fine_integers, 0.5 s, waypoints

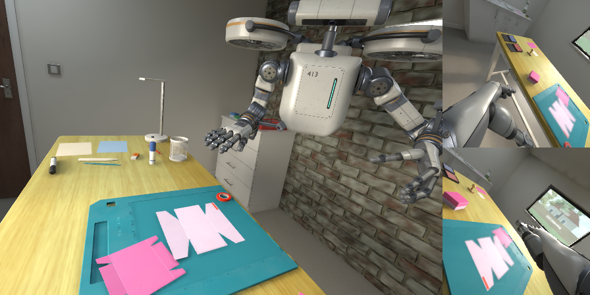R 413 -223 1053, 40 -17 -90, 89 -15 42, 28, tips 55 104 75, 27 141 100, 5 153 102, -17 145 97, -40 122 85. L 373 182 1102, 19 -86 -48, -87 -38 33, 96, tips 15 12 123, 21 -106 124, 4 -106 125, -13 -107 122, -28 -104 102. Camera 976 -86 1272, -92 -26 -29, -31 94 12
41284,-22332,105312,21084,17360,2866,2816,5529,10384,7470,2677,14072,10050,473,15329,10238,-1728,14461,9732,-3958,12243,8501,37273,18236,110233,19371,-10184,8320,9600,1505,1197,12309,2111,-10566,12424,395,-10620,12530,-1256,-10691,12154,-2815,-10438,10222

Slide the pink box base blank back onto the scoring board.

39719,-20135,103506,22416,18004,2696,2829,5562,10366,7450,2715,14340,9699,478,15329,10240,-1724,14463,9728,-3987,12330,8531,37269,18239,110219,19370,-10187,8320,9600,1503,1196,12309,2112,-10563,12425,395,-10616,12531,-1257,-10692,12153,-2815,-10436,10223
